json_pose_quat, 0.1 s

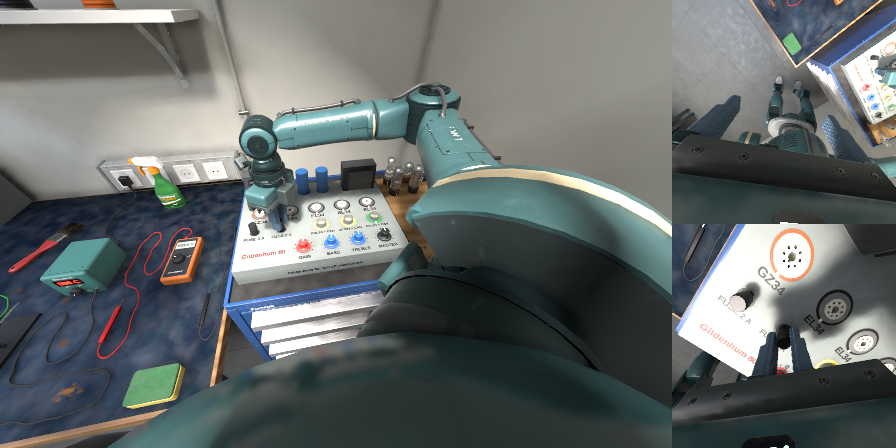R 440 -270 84, 1 0 -100, 31 -95 0, 17. L 360 143 490, 0 0 -100, 0 -100 0, 110. Base. Head -49 44. Camera 82 -62 460, 46 -54 -70, -76 -65 0
{"right": {"position": [0.440, -0.270, 0.084], "rotation": [0.000, 0.987, 0.159, 0.003], "gripper": 0.017}, "left": {"position": [0.360, 0.143, 0.490], "rotation": [0.000, 1.000, 0.001, 0.000], "gripper": 0.110}, "base": [0.000, 0.000, 0.000], "head": [-0.863, 0.776]}

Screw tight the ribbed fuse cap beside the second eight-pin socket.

{"right": {"position": [0.439, -0.271, 0.083], "rotation": [-0.003, 0.997, -0.080, 0.001], "gripper": 0.013}, "left": {"position": [0.360, 0.142, 0.490]}, "head": [-0.860, 0.774]}
